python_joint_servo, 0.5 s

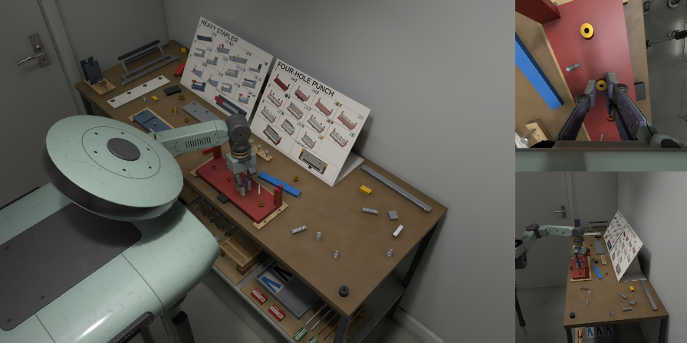R joints -87 97 82 117 74 91 75, 601 176 47, -2 -11 -99, -97 26 -1, 15. Torso joints 616. Base. Camera -78 -570 1201, 48 49 -73, 71 -70 0
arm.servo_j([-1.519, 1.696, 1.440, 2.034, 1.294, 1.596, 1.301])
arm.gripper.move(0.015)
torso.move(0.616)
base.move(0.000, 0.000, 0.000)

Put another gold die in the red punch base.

arm.servo_j([-1.515, 1.697, 1.443, 2.041, 1.298, 1.596, 1.290])
arm.gripper.move(0.000)
